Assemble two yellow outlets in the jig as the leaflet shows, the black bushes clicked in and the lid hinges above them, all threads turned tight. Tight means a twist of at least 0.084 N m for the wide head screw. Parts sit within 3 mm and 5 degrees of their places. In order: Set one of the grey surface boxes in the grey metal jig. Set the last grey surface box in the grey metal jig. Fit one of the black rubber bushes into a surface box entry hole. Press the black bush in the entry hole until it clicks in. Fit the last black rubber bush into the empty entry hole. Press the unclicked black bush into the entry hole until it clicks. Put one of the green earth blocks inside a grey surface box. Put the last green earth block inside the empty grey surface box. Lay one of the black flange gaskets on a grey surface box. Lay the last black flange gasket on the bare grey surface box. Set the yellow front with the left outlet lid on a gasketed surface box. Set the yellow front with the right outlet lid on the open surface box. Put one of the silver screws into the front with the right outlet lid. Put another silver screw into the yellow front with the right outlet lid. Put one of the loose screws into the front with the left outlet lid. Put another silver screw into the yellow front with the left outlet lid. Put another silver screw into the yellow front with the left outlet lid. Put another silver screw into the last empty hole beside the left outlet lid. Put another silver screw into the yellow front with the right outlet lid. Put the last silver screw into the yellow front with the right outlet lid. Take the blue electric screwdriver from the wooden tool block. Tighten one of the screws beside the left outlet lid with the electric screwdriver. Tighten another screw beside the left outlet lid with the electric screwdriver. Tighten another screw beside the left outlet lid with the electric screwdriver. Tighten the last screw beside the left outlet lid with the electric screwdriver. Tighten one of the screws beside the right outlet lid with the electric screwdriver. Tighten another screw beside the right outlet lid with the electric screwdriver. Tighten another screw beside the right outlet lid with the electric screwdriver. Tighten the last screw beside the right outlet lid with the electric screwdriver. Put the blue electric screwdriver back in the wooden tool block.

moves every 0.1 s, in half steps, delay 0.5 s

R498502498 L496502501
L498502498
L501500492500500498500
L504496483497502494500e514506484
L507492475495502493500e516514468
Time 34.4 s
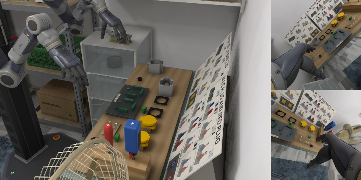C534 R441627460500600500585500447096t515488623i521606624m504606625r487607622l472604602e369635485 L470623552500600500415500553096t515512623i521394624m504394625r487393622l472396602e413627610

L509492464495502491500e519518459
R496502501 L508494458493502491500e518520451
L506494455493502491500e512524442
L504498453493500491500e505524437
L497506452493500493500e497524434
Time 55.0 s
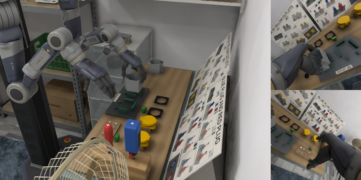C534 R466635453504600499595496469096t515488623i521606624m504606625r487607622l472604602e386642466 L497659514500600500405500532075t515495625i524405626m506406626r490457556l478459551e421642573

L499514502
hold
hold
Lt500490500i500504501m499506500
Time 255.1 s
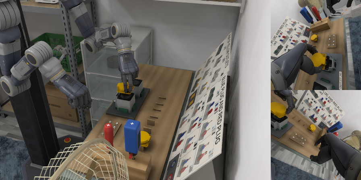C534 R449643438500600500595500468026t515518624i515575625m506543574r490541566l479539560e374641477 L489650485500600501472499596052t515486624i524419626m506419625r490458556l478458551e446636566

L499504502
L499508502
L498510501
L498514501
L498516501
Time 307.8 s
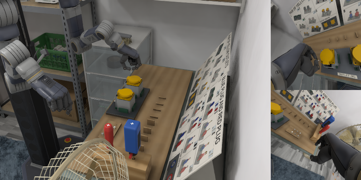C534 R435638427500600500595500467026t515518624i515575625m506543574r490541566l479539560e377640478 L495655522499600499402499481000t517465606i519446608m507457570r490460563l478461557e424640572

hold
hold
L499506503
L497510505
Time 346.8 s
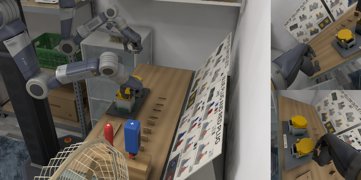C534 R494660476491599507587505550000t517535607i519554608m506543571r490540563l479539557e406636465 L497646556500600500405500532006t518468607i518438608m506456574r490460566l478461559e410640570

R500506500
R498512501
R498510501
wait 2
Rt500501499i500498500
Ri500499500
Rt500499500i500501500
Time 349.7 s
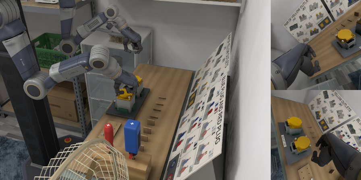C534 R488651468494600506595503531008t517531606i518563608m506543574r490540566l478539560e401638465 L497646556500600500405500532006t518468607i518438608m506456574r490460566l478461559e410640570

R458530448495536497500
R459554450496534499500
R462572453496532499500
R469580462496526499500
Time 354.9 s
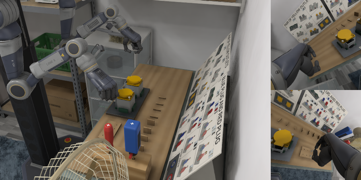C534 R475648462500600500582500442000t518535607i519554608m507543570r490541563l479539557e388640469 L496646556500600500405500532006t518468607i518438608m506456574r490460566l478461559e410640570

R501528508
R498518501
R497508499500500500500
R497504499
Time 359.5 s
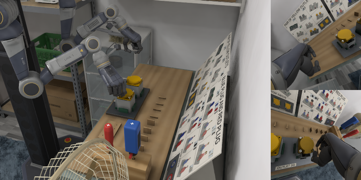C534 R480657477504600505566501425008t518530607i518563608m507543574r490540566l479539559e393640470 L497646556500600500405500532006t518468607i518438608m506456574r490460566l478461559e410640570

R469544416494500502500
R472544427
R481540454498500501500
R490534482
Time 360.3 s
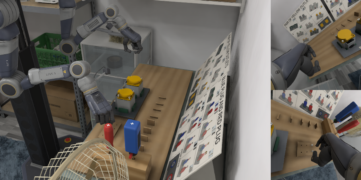C534 R469673446500600501566500425008t518530607i518564608m507543574r490540566l479539559e374640472 L496646556500600500405500532006t518468607i518438608m506456574r490460566l478461559e410640570

hold
hold
R500510500
R500518500498502501500
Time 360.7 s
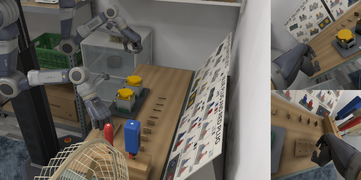C534 R469676445500600500566500425008t518530607i518564608m507543574r490540566l479539559e373640472 L497646556500600500405500532006t518468607i518438608m506456574r490460566l478461559e410640570

R500522500
R500520500500500500500
R498512501
hold
R498502501
hold
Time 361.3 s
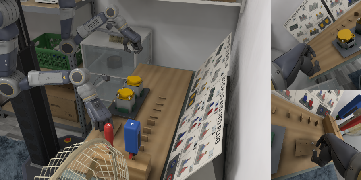C534 R469678445500600499565500424008t518530607i518564608m507543574r490540566l479539559e373640472 L497646556500600500405500532006t518468607i518438608m506456574r490460566l478461559e410640570

Rt500504500i500496500
Rt500505500i500495500
Ri501495500
Ri501495500
Rt500501500i501495500
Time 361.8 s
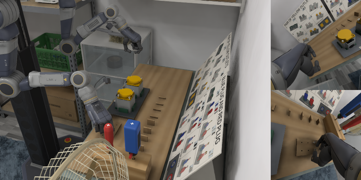C534 R469680445500600500566500425008t518530607i518564608m507543574r490540566l479539559e373640472 L496646556500600500405500532006t518468607i518438608m506456574r490460566l478461559e410640570

Rt500501500i500495500
Rt500502500i500497500
Rt500500499i500499499
Rm500500498r500500498l500500499
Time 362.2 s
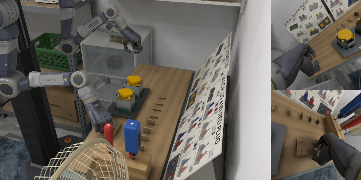C534 R469680445500600500566500425000t518535607i519558608m507543574r490540566l479539559e373640472 L497646556500600500405500532006t518468607i518438608m506456574r490460566l478461559e410640570

Rt500501499i500497499l500500498
Rm500500498r500501498
Ri500498500m500500498r500501498
hold
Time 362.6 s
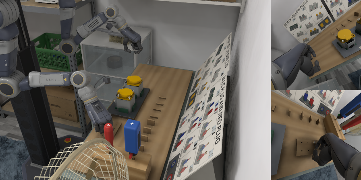C534 R469680445500600500566500425000t517535607i519555608m507543574r490540566l479539559e373640472 L496646556500600500405500532006t518468607i518438608m506456574r490460566l478461559e410640570

R498502501
R498492501
R498478501
R498458501t500503499l501501499
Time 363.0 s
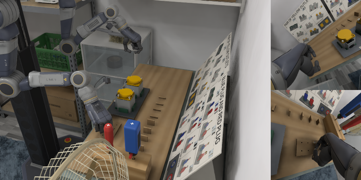C534 R469680445500600500566500425000t517535606i519554608m507543571r490541563l478539557e373640472 L496646556500600500405500532006t518468607i518438608m506456574r490460566l478461559e410640570

R500442500
R500422500
R501408504500498500500
R507410517501488502500
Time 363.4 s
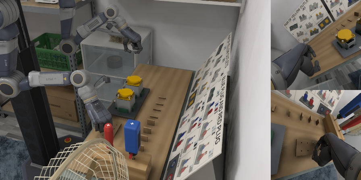C534 R469678445500600500566500425000t517535607i519554608m507543570r490541563l478539557e373640472 L497646556500600500405500532006t518468607i518438608m506456574r490460566l478461559e410640570

R516422531501480502500
R525448545500472500500
R530472553500464500500
R530488555500462500500
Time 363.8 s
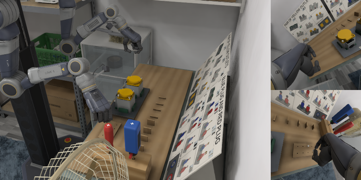C534 R469661446500600500566500425000t517535607i519554609m507543570r490541562l479540556e378640471 L496646556500600500405500532006t518468607i518438608m506456574r490460566l478461559e410640570

R530498555500462500500
R530502555500464500500
R530502555500464500500
R530502555502462499500
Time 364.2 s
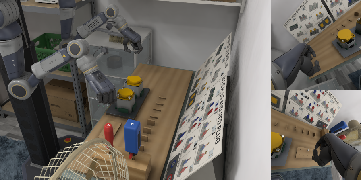C534 R474648455500600500580500440000t517535607i519554609m507543570r490541562l479540556e387640470 L497646556500600500405500532006t518468607i518438608m506456574r490460566l478461559e410640570

R532502555502462499500
R532502555501462497500
R531502557501464497500
R530502555500464500500
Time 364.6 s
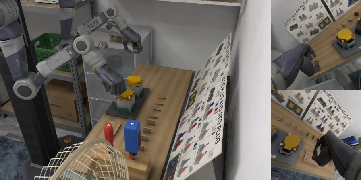C534 R482648467499600499594500466000t517535607i519554609m507543570r490541562l479540556e392640469 L497646556500600500405500532006t518468607i518438608m506456574r490460566l478461559e410640570

R530502555500462500500
R530506555502462499500
R530508555502464499500
R530512555499464498500
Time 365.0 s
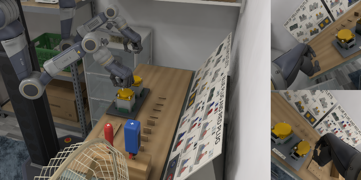C534 R489648479500600500600500494000t517535607i519554609m507543570r490541562l479540556e398639468 L497646556500600500405500532006t518468607i518438608m506456574r490460566l478461559e410640570

R530516553499464498500
R529520552502464499500t501502499i501497498
R525524546502468499500
R515528529502480499500
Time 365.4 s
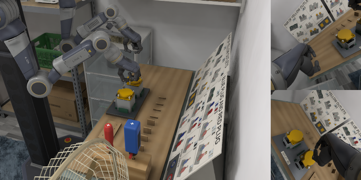C534 R497649493499600499596501526000t517535607i519554609m507543570r490541562l479540556e406636468 L497646556500600500405500532006t518468607i518438608m506456574r490460566l478461559e410640570

R506530511
R499522503499498498500
R496512501
hold
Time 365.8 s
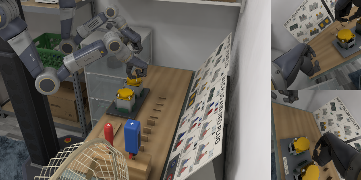C534 R503653503499600499588501548000t518535607i519554608m507543570r490541562l479540556e414633468 L497646556500600500405500532006t518468607i518438608m506456574r490460566l478461559e410640570

hold
hold
hold
R497502499
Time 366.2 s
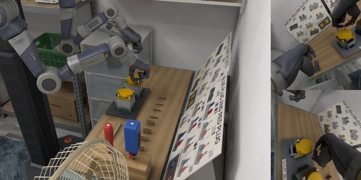C534 R504657505500600499586500552000t518535607i519554608m507543570r490541562l479540556e414634468 L496646556500600500405500532006t518468607i518438608m506456574r490460566l478461559e410640570

hold
hold
R497500499
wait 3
R497504499
R495508497
R495510497
R497508499
R498508501
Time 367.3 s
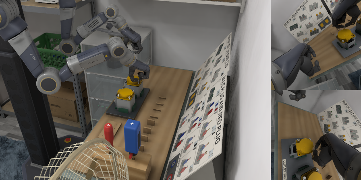C534 R504658505500600499586500551000t518535607i519554608m507543570r490541562l479540556e414634468 L497646556500600500405500532006t518468607i518438608m506456574r490460566l478461559e410640570

R498506501
R497504499
hold
R498502501
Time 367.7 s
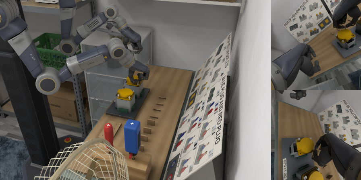C534 R504659505500600499586500551000t518535607i519554608m507543570r490541562l479540556e413634468 L497646556500600500405500532006t518468607i518438608m506456574r490460566l478461559e410640570

R498502501
hold
hold
R499506498
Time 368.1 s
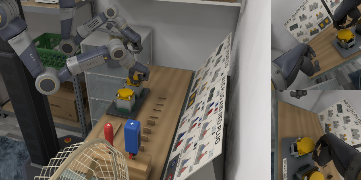C534 R504660505500600499586500551000t518535607i519554608m507543570r490541562l479540556e412634468 L497646556500600500405500532006t518468607i518438608m506456574r490460566l478461559e410640570

R499510498
hold
hold
R498504501
hold
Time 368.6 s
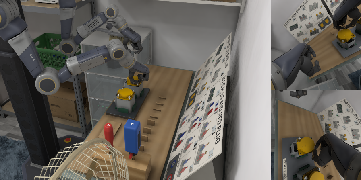C534 R504660505500600499586500551000t518535607i519554608m507543570r490541562l479540556e412634468 L497646556500600500405500532006t518468607i518438608m506456574r490460566l478461559e410640570

hold
hold
hold
Rt500501500i500499500
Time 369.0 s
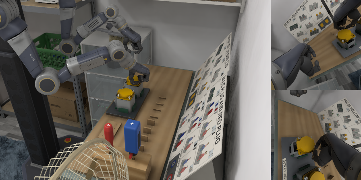C534 R504661504500600499586500551000t518535607i519553608m507543570r490541562l479540556e412634468 L497646556500600500405500532006t518468607i518438608m506456574r490460566l478461559e410640570

Rt500501500i500499500
Rt500498500i500502500
Rt500497500i500503500
Rt500495500i500505500
Ri499508500m500500501r500500501l500500501
Rt500499500i498508500m500500502r500500502l500500502
Ri498507500m500500503
Ri499503500r500500502
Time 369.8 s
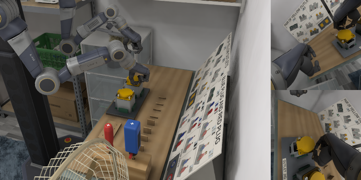C534 R504661504500600499586500551000t518534607i519554608m507543570r490541562l479540556e412634468 L497646556500600500405500532006t518468607i518438608m506456574r490460566l478461559e410640570

Ri500499500l500499501
Rm499500501r500499501
Rl500499501
hold
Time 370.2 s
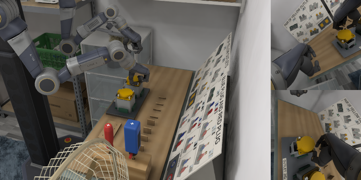C534 R504661505500600499586500552007t518531607i518563608m507543572r491541564l479540558e412634468 L497646556500600500405500532006t518468607i518438608m506456574r490460566l478461559e410640570

R497492499t500499500i500501500 L495500512
R497476499 L494496533
R493464490500504500500 L494492552
R484462469500510500500 L493490569
R473466443500518500500 L492492568
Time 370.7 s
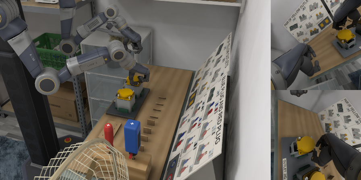C534 R504661505500600499586500552007t518531607i518563608m506543574r491540566l479539559e412634468 L497646557500600500405500532006t518468607i518438608m506456574r490460566l478461559e410640570

R462472422502526499500 L494494548
R457480407502530499500 L494498527
R456490401501530502500 L496498514
R454498401499532503500 L498500507
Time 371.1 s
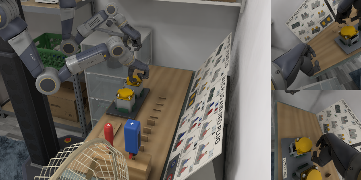C534 R503654501500600499588500548008t518530607i518564608m506543574r491540566l479539559e412634468 L496644567500600500405500532006t518468607i518438608m506456574r490460566l478461559e411640569

R454502401498532501500
R456512403500530500500
R457528407500530500500
R460546414500528500500
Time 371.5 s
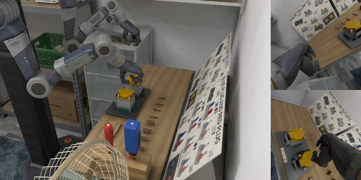C534 R494649482500600500596500528008t518530607i518564608m506543574r491540566l479539559e403637466 L495643575500600500405500532006t518468607i518438608m506456574r490460566l478461559e414640570

R464564426500524500500
R469576436498522501500
R473578443498518501500
R481568460500512500500
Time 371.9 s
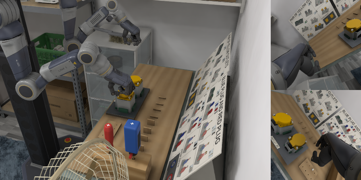C534 R483653458500600500600500502008t518530607i518564608m506543574r491540566l479539559e392640467 L495643575500600500405500532006t518468607i518438608m506456574r490460566l478461559e414640570

R490552482500506500500
R496534493
R497518499
R498508501
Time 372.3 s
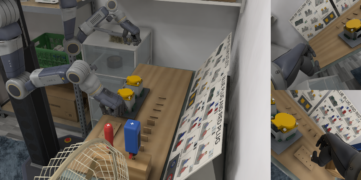C534 R477667446500600500599500488008t518530607i518564608m506543574r491540566l479539559e382640471 L495643575500600500405500532006t518468607i518438608m506456574r490460566l478461559e414640570

hold
hold
R498502501
R498502501500502500500
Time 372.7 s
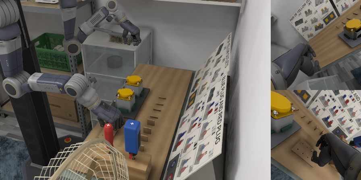C534 R476675443500600500599500485008t518530607i518564608m506543574r491540566l479539559e380640472 L495643575500600500405500532006t518468607i518438608m506456574r490460566l478461559e414640570

hold
hold
hold
hold
hold
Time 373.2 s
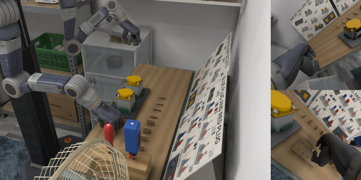C534 R476676443500600500599500484008t518530607i518564608m506543574r491540566l479539559e379640472 L495643575500600500405500532006t518468607i518438608m506456574r490460566l478461559e414640570

R500510500
R500520500
R500524500500498500500
R499520498
R499512498499500498500
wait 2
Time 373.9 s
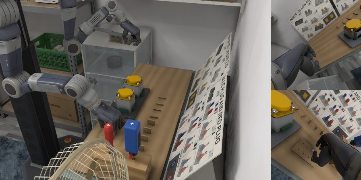C534 R476677443500600500599500484008t518530607i518564608m506543574r491540566l479539559e379640472 L495643575500600500405500532006t518468607i518438608m506456574r490460566l478461559e414640570

hold
R498502501
hold
hold
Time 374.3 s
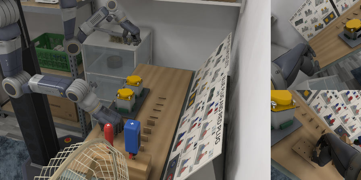C534 R477680443500600500599500485008t518530607i518564608m506543574r491540566l479539559e379640473 L495643575500600500405500532006t518468607i518438608m506456574r490460566l478461559e414640570

R498502501
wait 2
Rt500505500i500495500
hold
Ri501495500
Ri501495500
Rt500501500i501495500
Rt500501500i500495500
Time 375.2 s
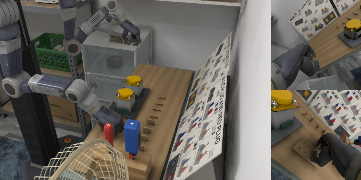C534 R477680443500600500599500485007t518531607i518563608m506543574r491540566l479539559e379640473 L495643575500600500405500532006t518468607i518438608m506456574r490460566l478461559e414640570

Rt500502500i500495500
Rt500500499i500499499m500501500
Rm500501498r499500499l500501499
R498504501r499500498l500501498
